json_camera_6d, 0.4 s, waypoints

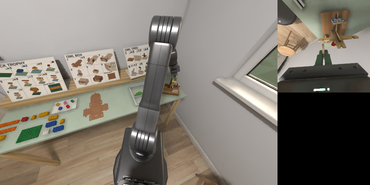R 315 -117 801, 36 69 63, 19 -72 67, 6. Base. Camera 711, 0 -68 -73
{"arm": {"position": [0.315, -0.117, 0.801], "rotation": [-0.911, 0.122, 0.393, 0.193, -0.716, 0.671], "gripper": 0.006}, "base": [0.000, 0.000, 0.000]}

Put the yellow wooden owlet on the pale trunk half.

{"arm": {"position": [0.315, -0.111, 0.809], "rotation": [-0.910, 0.125, 0.394, 0.192, -0.718, 0.669], "gripper": 0.000}, "base": [0.000, 0.000, 0.000]}
